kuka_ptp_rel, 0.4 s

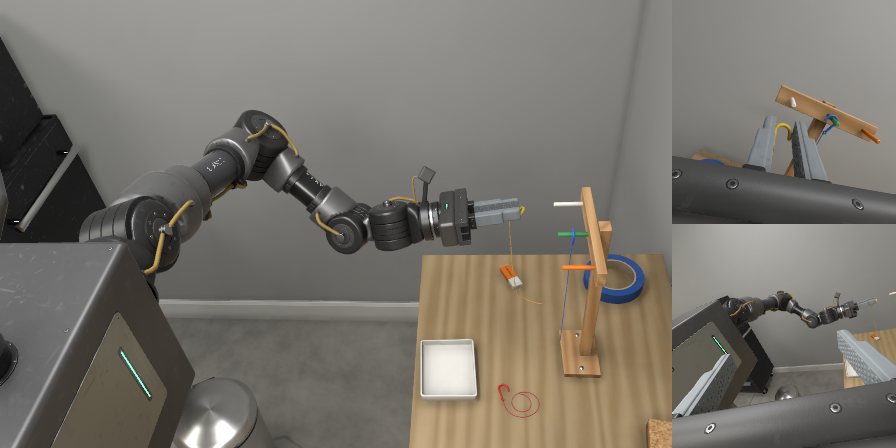R joints 70 38 -35 110 -56 45 -89, 428 -81 562, -35 93 -12, 93 33 -16, 110. L joints 19 74 -59 103 50 -15 -105, 579 538 304, 99 5 12, 3 -98 19, 19. Torso joints 882. Camera 524 -303 1082, -21 71 -68, 98 14 -16

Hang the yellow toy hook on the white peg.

R: PTP_REL {A1 0.02, A2 0.05, A3 0.19, A4 0.21, A5 0.05, A6 -0.02, A7 0.27}
L: PTP_REL {A1 3.01, A2 -6.93, A3 1.17, A4 -5.68, A5 4.41, A6 3.66, A7 -1.88}
L: GRIP(0.0)
SET_torso({t1 -0.8})
